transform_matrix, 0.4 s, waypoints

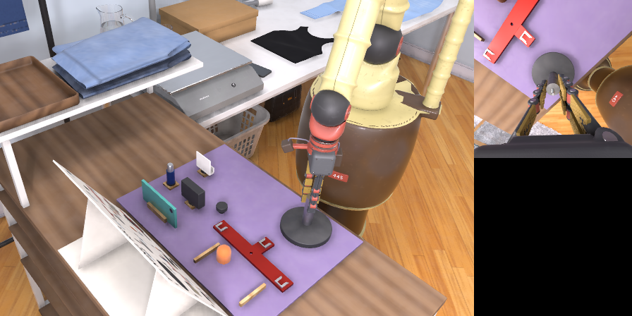R 468 -17 928, 0 0 -100, -93 -37 0, 25. Camera 1341 134 1741, -72 -30 -62, -42 91 5
matrix: 0.374 -0.927 0.002 0.468 -0.927 -0.374 0.003 -0.017 -0.002 -0.003 -1.000 0.928; gripper: 0.025

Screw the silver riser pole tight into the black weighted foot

matrix: -0.562 -0.827 -0.007 0.468 -0.827 0.562 -0.003 -0.017 0.006 0.005 -1.000 0.928; gripper: 0.016
